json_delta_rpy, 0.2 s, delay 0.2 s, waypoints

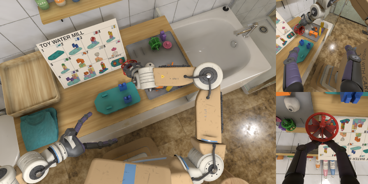R 559 -202 1040, 71 1 -70, -1 100 0, 0, tips 0 -5 145, 0 6 146. L 275 15 1214, 25 -82 -52, -89 -40 21, 126, tips 0 75 146, 0 -74 147. Base. Camera 141 -80 1880, 30 -12 -95, -37 -93 0

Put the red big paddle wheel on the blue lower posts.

{"right": {"position": {"x": -73.9, "y": 56.5, "z": 14.0}, "rotation": {"roll": 0.1, "pitch": 0.7, "yaw": -0.2}, "thumb": {"thumb_x": 0.0, "thumb_y": 28.4, "thumb_z": -20.8}, "index": {"index_x": 0.0, "index_y": -43.1, "index_z": -34.9}}, "left": {"position": {"x": 0.1, "y": 0.1, "z": 0.1}, "rotation": {"roll": 0.0, "pitch": -0.1, "yaw": 0.0}}, "base": {"forward": 0.5, "left": 0.0, "turn_left": 0.0}}
